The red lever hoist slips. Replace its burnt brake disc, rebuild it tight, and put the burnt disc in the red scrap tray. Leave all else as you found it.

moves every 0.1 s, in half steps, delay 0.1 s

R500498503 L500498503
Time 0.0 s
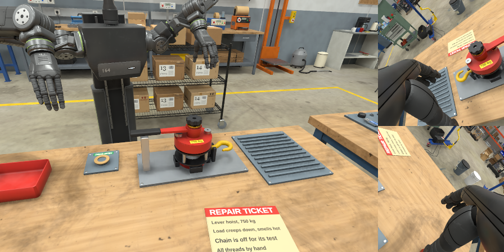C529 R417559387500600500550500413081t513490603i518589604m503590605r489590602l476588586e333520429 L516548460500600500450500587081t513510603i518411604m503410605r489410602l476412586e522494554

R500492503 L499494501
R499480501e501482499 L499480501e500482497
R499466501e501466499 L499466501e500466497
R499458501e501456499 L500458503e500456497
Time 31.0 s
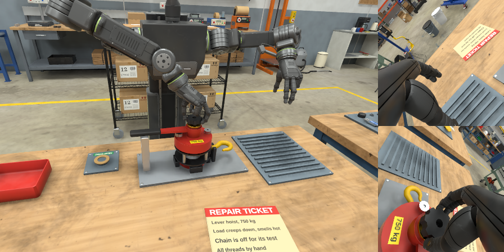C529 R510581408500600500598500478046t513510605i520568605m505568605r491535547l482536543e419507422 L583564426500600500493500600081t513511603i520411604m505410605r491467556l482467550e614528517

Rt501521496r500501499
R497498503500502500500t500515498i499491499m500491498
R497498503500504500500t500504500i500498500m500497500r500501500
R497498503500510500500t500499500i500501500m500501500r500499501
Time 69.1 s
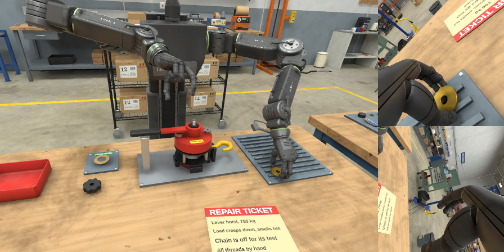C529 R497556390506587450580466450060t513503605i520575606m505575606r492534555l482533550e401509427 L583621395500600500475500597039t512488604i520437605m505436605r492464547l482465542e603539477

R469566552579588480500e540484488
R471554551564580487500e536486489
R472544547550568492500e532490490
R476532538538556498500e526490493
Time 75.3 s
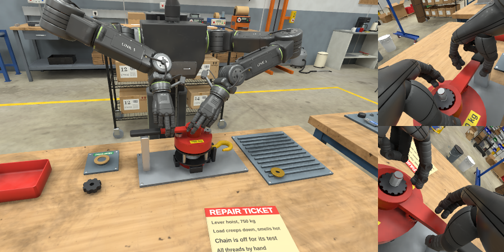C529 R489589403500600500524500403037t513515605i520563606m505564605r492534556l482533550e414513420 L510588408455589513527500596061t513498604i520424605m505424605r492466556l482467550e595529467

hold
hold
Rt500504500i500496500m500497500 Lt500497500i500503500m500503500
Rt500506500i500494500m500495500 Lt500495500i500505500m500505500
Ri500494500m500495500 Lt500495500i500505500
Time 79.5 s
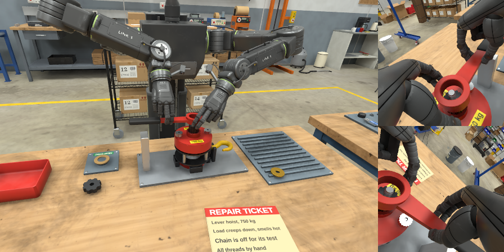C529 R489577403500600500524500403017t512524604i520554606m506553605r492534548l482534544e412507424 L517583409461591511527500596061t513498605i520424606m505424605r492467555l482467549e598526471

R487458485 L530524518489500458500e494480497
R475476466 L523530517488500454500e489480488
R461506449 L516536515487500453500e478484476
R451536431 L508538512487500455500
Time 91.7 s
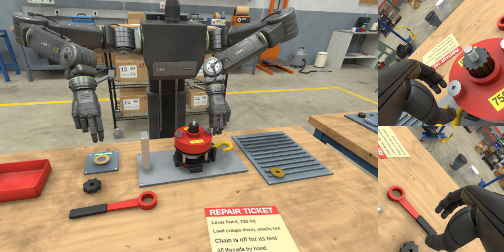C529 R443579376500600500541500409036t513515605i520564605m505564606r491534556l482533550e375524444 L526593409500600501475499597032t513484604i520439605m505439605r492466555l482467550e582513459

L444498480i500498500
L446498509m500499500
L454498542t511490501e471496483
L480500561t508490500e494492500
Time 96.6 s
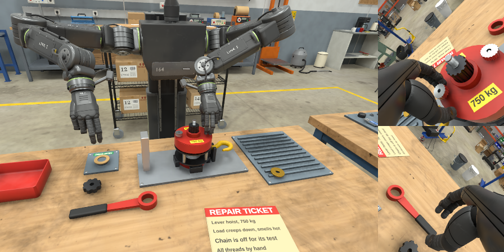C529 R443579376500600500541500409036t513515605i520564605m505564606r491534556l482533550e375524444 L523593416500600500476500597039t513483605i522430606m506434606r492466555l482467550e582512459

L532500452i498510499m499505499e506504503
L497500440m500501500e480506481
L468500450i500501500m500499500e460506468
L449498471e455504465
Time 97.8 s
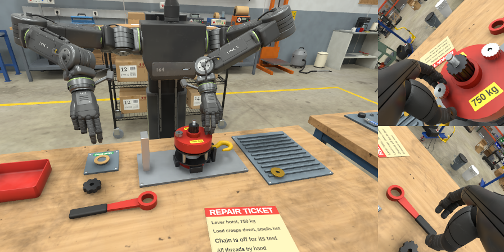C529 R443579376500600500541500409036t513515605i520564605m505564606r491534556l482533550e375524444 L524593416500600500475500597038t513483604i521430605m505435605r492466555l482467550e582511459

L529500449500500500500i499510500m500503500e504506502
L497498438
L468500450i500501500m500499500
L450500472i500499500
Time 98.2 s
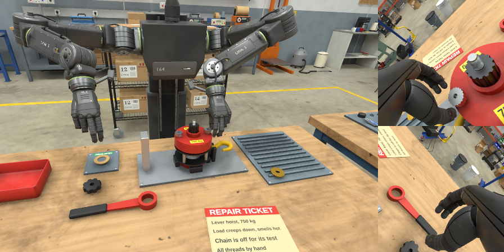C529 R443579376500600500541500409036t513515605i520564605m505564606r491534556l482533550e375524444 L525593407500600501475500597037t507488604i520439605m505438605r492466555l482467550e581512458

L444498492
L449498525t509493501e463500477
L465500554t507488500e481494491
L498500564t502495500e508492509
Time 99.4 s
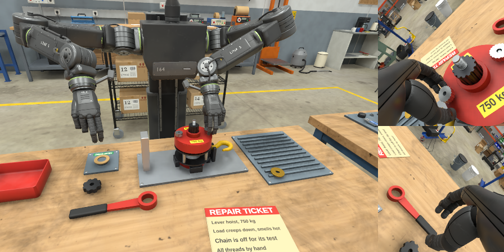C529 R443579376500600500541500409036t513515605i520564605m505564606r491534556l482533550e375524444 L522593412500600500475500597032t513484605i519440605m505438605r492466555l482467550e579512457

Li500498501
hold
hold
Li500499500
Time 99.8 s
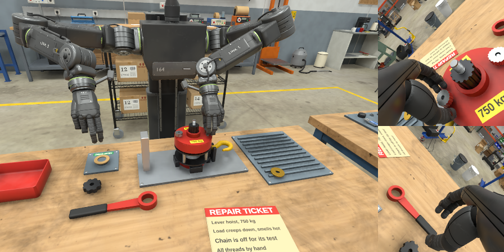C529 R443579376500600500541500409036t513515605i520564605m505564606r491534556l482533550e375524444 L522593412500600500475500597034t513484605i519438606m505438605r492466555l482467550e579512457

Rt500501500m500499500 Lt500497500i500504500m500502501
Ri500499500 Lt500495500i500507500m500504501
Lt500495500m500504500
Lt500495500i500507500m500506500
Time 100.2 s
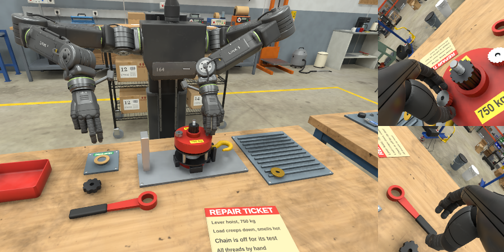C529 R443579376500600500541500409035t513516605i520563605m505563606r491534556l482533550e375524444 L522593411500600500475500597025t513480605i520444606m505441606r492466555l482467550e579512457

Lt500495500i500507500m500506500
Li500502499m500505500
Lt500499500i500504499m500501500
Lt501491498i499507498m500504498
Lt501484495i499511497m500507497r500500497l500500498
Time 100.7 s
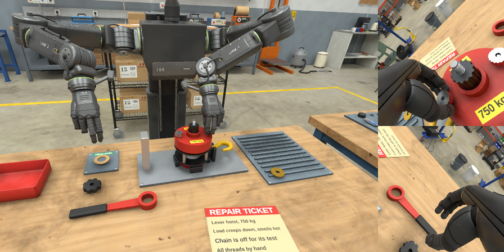C529 R443579376500600500541500409035t513516605i520563605m505563606r491534556l482533550e375524444 L522593411500600500475500597021t513478605i520446606m505445606r492466555l482467550e579512457

L500498503t502481494i498512496m500509496
Lt502481493i498512496m500510496
L501496501500494500500t502481494i498512496r500500498l501500498
L503496503500486500500r500500498
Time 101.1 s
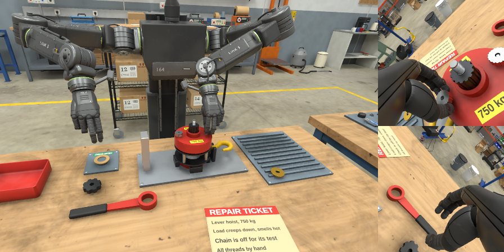C529 R443579376500600500541500409035t513516605i520563605m505563606r491534556l482533550e375524444 L522593411500600500475500597018t513477604i520447606m506445605r492466552l482467548e579512457

L503496503500474500500t502480494i498512496r500500498l501500498e478494488
L500496503500464500500t503479493m499510496r500500498l500500498e465486483
L500498503500456500500i497512496r499500498e450474481
L500498503500452500500i497513496r499500498l500500498e441470480
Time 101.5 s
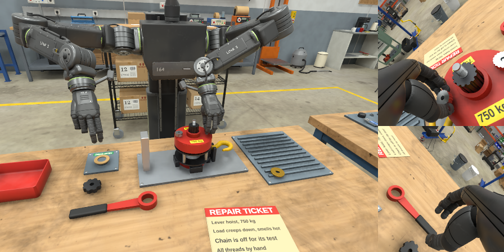C529 R443579376500600500541500409035t513516605i520563605m505563606r491534556l482533550e375524444 L522592411500600500461500592017t513477604i521448606m505445605r492466550l483467545e574510454

L501498504500452500500r500499498l500499499e439466483
L503496503499452499500e438466486
L501496504500454500500e440470487
R505498506 L501492504500458500500
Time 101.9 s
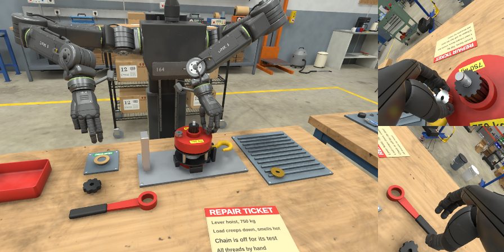C529 R443579376500600500541500409035t513516605i520563605m505563606r491534556l482533550e375524444 L522592411500600500437500578017t513477604i521448606m505446605r492466548l482466544e564504452

R525498515500508500500 L501476504500470500500r499499499l500499499e463470501
R547500528500518500500 L504462502e482466513
R576500545500528500500 L514456495500500500500
R596502555500534500500e564470442 L529466484500512500500
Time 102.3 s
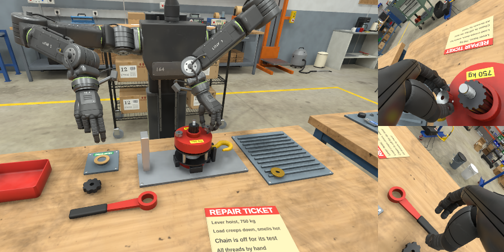C529 R447579378500600500536500407035t513516605i520563605m505563606r491534556l482533550e378523441 L522588411500600500425500567017t513477604i521448606m505446605r491465547l482465543e560499453

R610502559500538500500e583462430 L550498468500524500500
R615504561500540500500e600462425 L566532456500532500500
R613504562500542500500e617462426 L580558449500540500500e573554506
R615504563499542499500e638448434 L586570446500544500500e596586510
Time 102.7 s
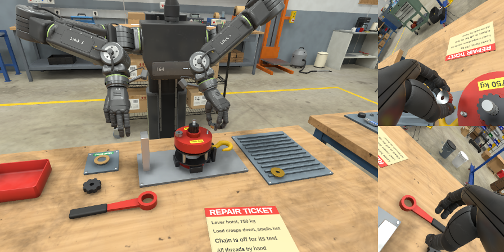C529 R465580388500600500515500401035t513516605i520563605m505563606r491534556l482533550e393517430 L530589406500600500435500576017t513477604i521448606m505446605r491465547l482465543e569501456

R614502566499542499500e660428447 L592574443499544499500e608610518
R613504565500540500500e679414467 L592576443497544500500e606624528
R610504562500540500500e686412487 L595578444497544500500e593626534
R601510557500538500500e684422509 L590582445497544500500e576620536
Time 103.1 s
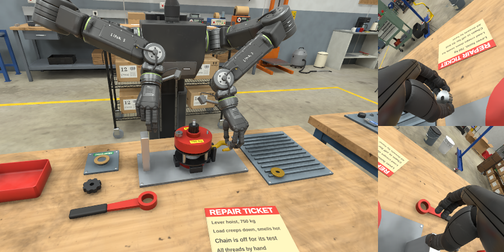C529 R484581398500600500491500400035t513516605i520563605m505563606r491534556l482533550e420504423 L544601396500600501456499590017t513477604i521448606m505446605r491465547l482465543e586519459

R581528548500530500500e658452513 L574588457497536500500
R556548535500522500500e620492504 L552592471497524500500
R530554518e574518495 L526582484497514500500
R511550509 L509568492
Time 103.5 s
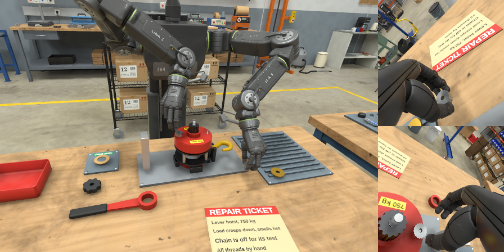C529 R498587405500600500474500404035t513516605i520563605m505563606r491534556l482533550e443499424 L556617389500600501474499597017t513477604i521448606m505446605r491465547l482465543e591533462

R500536503 L500548497
R497524503 L499532501
hold
hold
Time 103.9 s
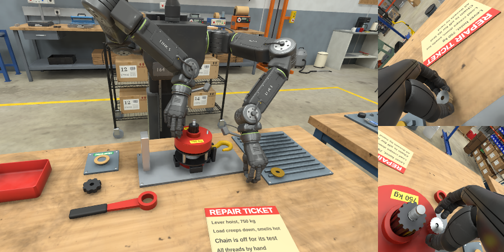C529 R498592406500600500473500404035t513516605i520563605m505563606r491534556l482533550e445502423 L557623388500600500476500597017t513477604i521448606m505446605r491465547l482465543e590538461

R499500501
R499500501
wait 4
R496500501 L497498503
hold
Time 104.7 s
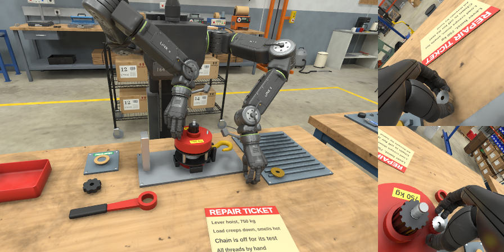C529 R498593406500600500473500404035t513516605i520563605m505563606r491534556l482533550e445502422 L556624388500600500475500597017t513477604i521448606m505446605r491465547l482465543e590538461

hold
Li497514495r500499500
hold
hold
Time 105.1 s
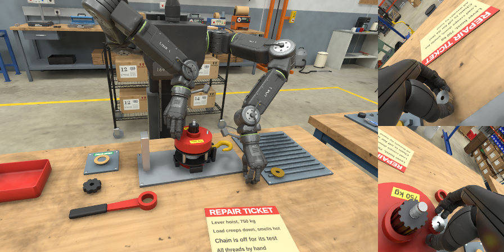C529 R498593406500600500473500404035t513516605i520563605m505563606r491534556l482533550e445502422 L556624388500600500475500597017t513477604i520448606m505446605r491464547l482465543e590538461

Rt500505500i500495500m500494500 Lt502489497i499507498m500505498
Lt500499500i501500500m501500500r500501500
Rt500505500m500494500 Lt500501500i500499500m500499500
Rt500505500i500496500m500494500 Lt500501500i500498500m500498500
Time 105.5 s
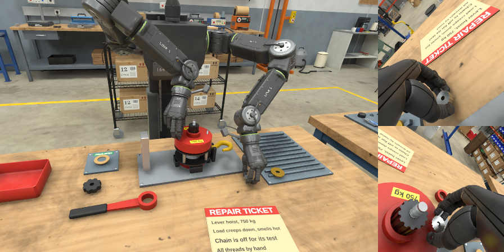C529 R498593406500600500473500404024t513521605i520558605m505557606r491534556l482533550e445502422 L556624388500600500475500597021t513479605i521446606m505444606r492465547l482465543e590538461

Rt500505500i500496500m500494500 Lt500501500i499498500m499498500
Rt500500499i500496500m500494499 Lt500502500i500498500m500497500
Rt500499499i500496500m500499499 Lt500507500i499490499m500492500r500500502l500500502
Ri500495500 Lt500512500i500486499m500487500r500501503l500501503
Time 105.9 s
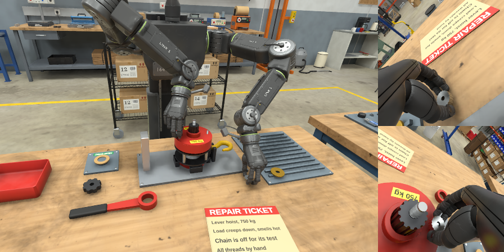C529 R498593405500600500473500404021t513521604i520555605m506554606r491534556l482533550e445502422 L556624388500600500475500597027t513481605i520443606m505441606r492465548l482465543e590538461

Rt500506499i499499499m500496498r500500499 Lt500516500i500483499m500484500r500502504l501502503
Rt501514497i499497498m499492497r500500498l500500498 Li500487500r500501505l500501504
Rt501517496i499495498m499491497r500500497l501500498
Ll500500503
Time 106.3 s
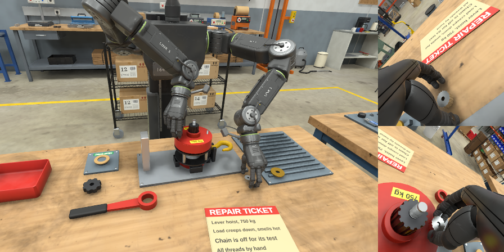C529 R498593405500600500473500404019t513523604i520554605m505554605r491534554l482533548e445502422 L556624388500600500475500597056t513494605i520425606m505425606r492466553l482467548e590538461

Ri499494499r500500498l501501498 Lt499505499r500500502
Rr500500498
R499498501500486500500t501514496m500491497r500500498l500500498 L497486503500502500500t499506499
R497498503500460500500i499494498r500500498l500500498 L497466503500506500500t499507499r500500501
R497498503500434500500 L501440507500510500500
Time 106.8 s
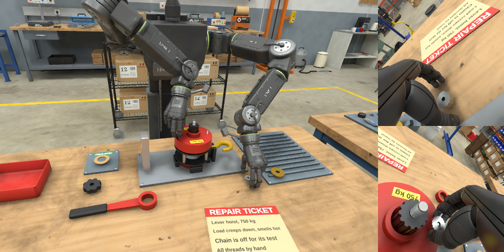C529 R498593405500600500480500402018t513523604i520554605m505553606r491533551l482533546e443502422 L556622388500600500476500597059t512496604i520424606m505425606r492466555l482467550e591537461

R497498503500416500500m500492497r500500498l500500498e417514489 L508418512t500505500e527462530
R497498503500424500500e416526488 L523406522500506500500t500500501e542462546
R497498503499450499500t499517495i499493498m500491496r500501498l500501499 L542406537500506500500t500497501e551460565
Rt499518494i498491497r500501498l500501499 L557408551500508500500e554458578
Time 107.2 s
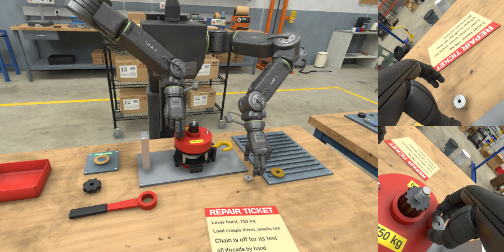C529 R497593405500600500522500402018t515523604i520554605m505553606r492534549l482533544e431505421 L559608391500600500481500598062t512499605i520424606m505425606r492466556l482467550e597531468

Rt499520493m500490495 L568412560500510500500e555456590
Ri498490497r500501499l500501499 L569416564500510500500
Rt498517495i499492498m500491497r500501499 L568416563503510500500e548480600
Rt497513496i499493498m500492497 L568416563503510500500e545494605
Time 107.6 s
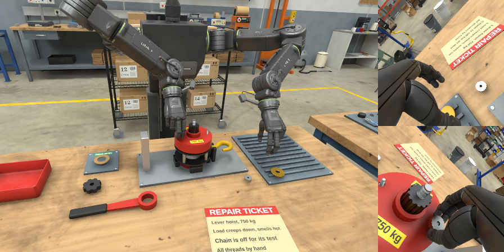C529 R497593406500600499524499403018t514523604i520554605m505553605r492535548l482535543e430505421 L571594401500600499486501599060t512497605i520424606m505425606r492466556l482467550e606524484

Rr500501499 L567418561503510500500
Ri499493498 L562426557501508499500
L550438546500508500500
L534458534
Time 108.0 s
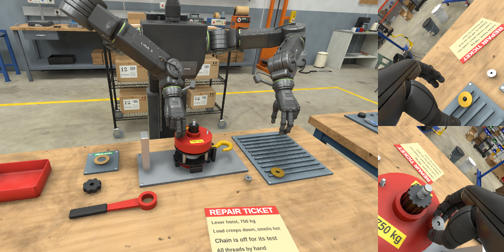C529 R498593406500600499524499403018t513523604i520554605m505553606r492536547l482535543e430505421 L581582410500600499491501600060t512497605i520424606m505425606r492466556l482467550e611525501

L518476519
hold
L500496503501500499500
hold
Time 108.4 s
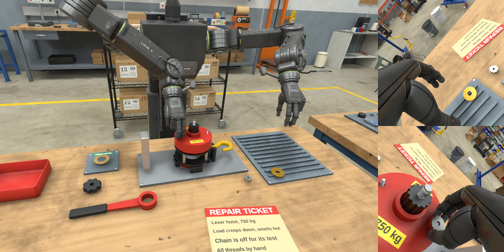C529 R498593406500600499524499403018t513523604i520554605m505553606r492536547l482535543e430505421 L584579412500600500492500600060t512497605i520424606m505425606r492466556l482467550e612525504

hold
Rt498510498i499495499m500494498
Rt499503499i500498499m500498499
Rt500499500i500501500m500501500
Rt500499500m500501500
Rt500498500i500502500m500502500
Rt500498500i500502500m500502500
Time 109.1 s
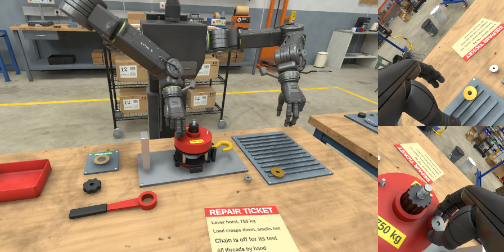C529 R497593406500600499524499403024t513520604i520557605m505556606r492536547l482535543e430505421 L584579412500600500492500600060t512497605i520424606m505425606r492466556l482467550e612525504

Rt500495500i500506500m500507500r500499501l500500501
Rm500507499r500498503
Rr500499505l501498504
Rr500499504l500499503
R501498499l501499505
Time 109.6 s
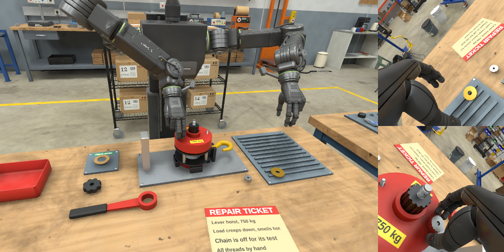C529 R497593406500600499524499403033t513516604i520562605m505563605r492534551l482534545e430505421 L584579412500600500492500600060t512497605i520424606m505425606r492466556l482467550e612525504

R520496490501500501500r500500502l500499503
R536496478r500500502l501499503
R521496473
R488496475r500500502l500500501e476516495
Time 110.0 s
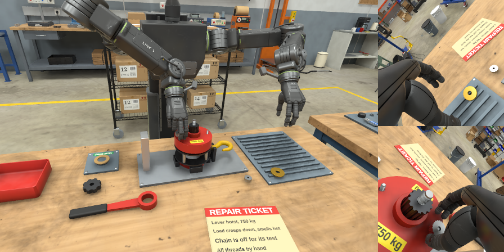C529 R501593403499600500524500403035t513515605i520562605m505563605r492534553l482533549e434506420 L584579412500600500492500600060t512497605i520424606m505425606r492466556l482467550e612525504

R456498481t499502500e438526494
R438498491t497505500e420536495
R435500521t491507499r500500501e425532498
R447500548t490511499e446522500
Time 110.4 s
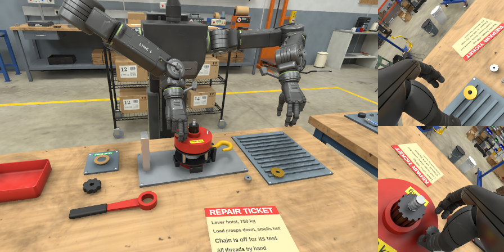C529 R494592402500600500524500403038t515512605i520562605m505563605r492534555l482533550e423510420 L584579412500600500492500600060t512497605i520424606m505425606r492466556l482467550e612525504

R484502560t495507499e492512497
R525500551t500501500e530504492
R555498534t501499500e557502489
R566498516e567504490
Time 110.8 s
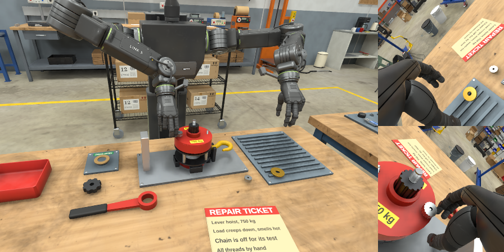C529 R493592409500600500524500403035t511518604i519567606m505563605r492534555l482533550e424511419 L583579412500600500493500600060t512497605i520424606m505425606r492466556l482467550e612525504

R559500484i501491499e550506492
R542498454i500492499m501495499e524510494
R505498444i500498500m501494499e493506498
R473498452i500501500m501498500e466502501
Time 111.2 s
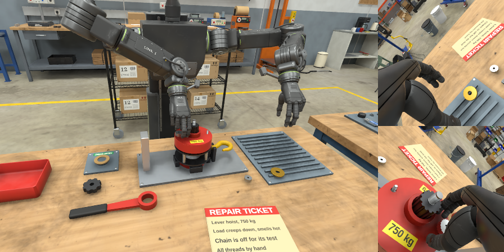C529 R503592405499600500524500403033t512517604i520561605m505563605r492534555l482533550e430512418 L584579412500600500492500600060t512497605i520424606m505425606r492466556l482467550e612525504

R448500472e449500506
R437500490i500501500m500501500e440500509
R438500521e446498509
R448500547t491510500e460498507
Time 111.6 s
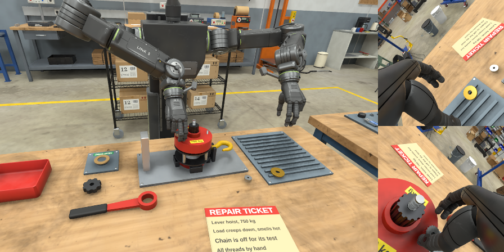C529 R496592402499600500524500403041t519509605i520563605m506562605r492534555l482533550e422512419 L584579412500600500492500600060t512497605i520424606m505425606r492466556l482467550e612525504

R485500557t495506499e500496500
R523500552t499501500e534498493
R554500535e561498490
R566500516e567502490
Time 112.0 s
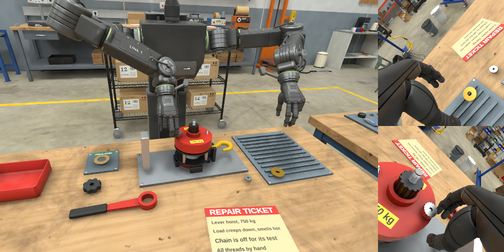C529 R493592409500600500524500403036t512517604i518568605m505563605r492534556l482533550e424512419 L583579412500600500493500600060t512497605i520424606m505425606r492466556l482467550e612525504

R560500483i501491500e553504493
R542498454i500491500m501495500e524510494
R505498444i500498500m501494500e490506498
R471498453m500498500e464504503
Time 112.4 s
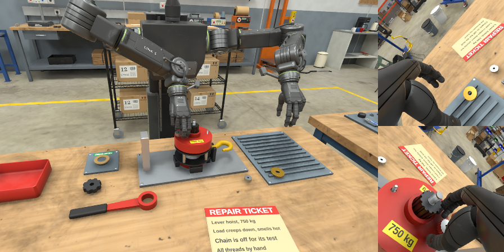C529 R503592405499600500524500403033t512516604i520561605m505563605r492534556l482533550e430513418 L584579412500600500492500600060t512497605i520424606m505425606r492466556l482467550e612525504

R448500472i500502500e449500506
R438498489m500501500e440498509
R437500520e446498509
R448500547t491510500e460498507
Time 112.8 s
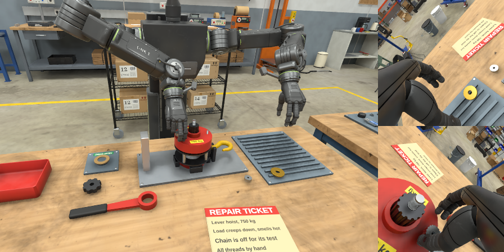C529 R496592401499600500524500403041t518509605i520563605m505562605r492534556l482533550e421512419 L584579412500600500492500600060t512497605i520424606m505425606r492466556l482467550e612525504

R484502560t496506499e500496500
R525498551t499502500e537498493
R554498535t500499500e561498490
R566498516t501499500i501498500e567502490
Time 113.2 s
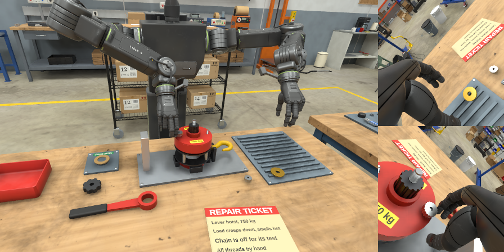C529 R493592409500600500524500403035t512517604i518568606m506563605r492534556l482533550e424512419 L583579412500600500493500600060t512497605i520424606m505425606r492466556l482467550e612525504

R560500483i501491499e553506493
R542500454i501491499m501495499e524510494
R507498445i500498500m500494499e490506498
R474498453m500499499e463504501
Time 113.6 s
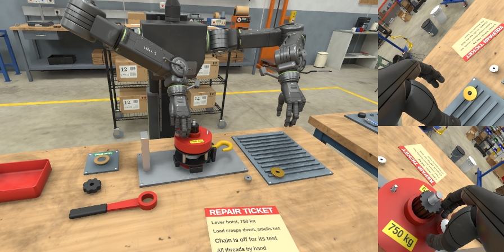C529 R503593405499600500524500403033t513516604i520561605m505563605r492534556l482533550e430513418 L584579412500600500492500600060t512497605i520424606m505425606r492466556l482467550e612525504

R448498472m500500501e449500506
R438500489i500501500m500501500e443496509
R437500520
R448500547t488510500
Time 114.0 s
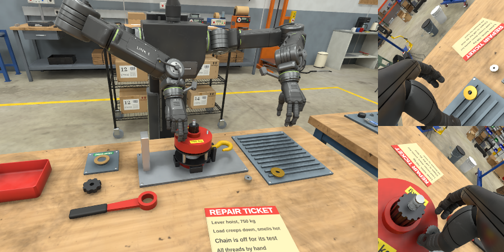C529 R495592402500600500524500403038t516512605i520562605m505563605r492534556l482533550e422512419 L584579412500600500492500600060t512497605i520424606m505425606r492466556l482467550e612525504

R483500559
R523500552t499502500
R554498535t501499500
R563500519e567502490
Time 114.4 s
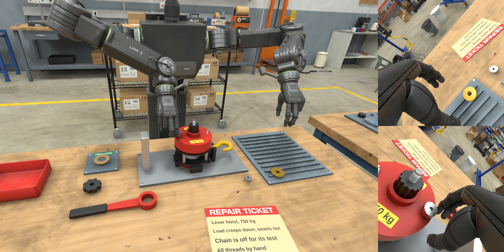C529 R493593409500600500524500403035t511517604i518568606m505563605r492534556l482533550e423513418 L583579412500600500493500600060t512497605i520424606m505425606r492466556l482467550e612525504

R538500495t501499500i501491500e533502494
R504500478i501491500m501495500e494502500
R484498474i500497500m501493499e474502502
Ri501500500m501495499e480500502
